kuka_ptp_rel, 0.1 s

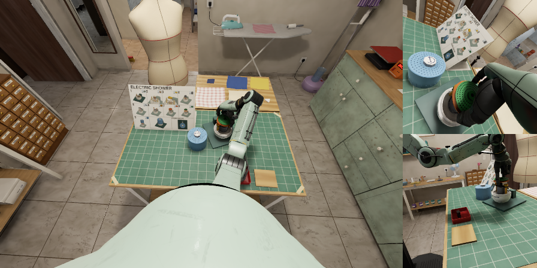R joints 20 38 68 32 -88 -60, 733 -108 1022, -1 0 -100, 72 70 -1, 56, tips 20 5 149, 20 107 150, 8 54 76, -13 52 68. Torso joints 780. Camera 103 3 1750, 58 3 -81, 5 -100 0

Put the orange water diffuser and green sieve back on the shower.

PTP_REL {A1 0.01, A2 -0.12, A3 -0.61, A4 0.02, A5 0.61, A6 -0.40}
GRIP(41.3)
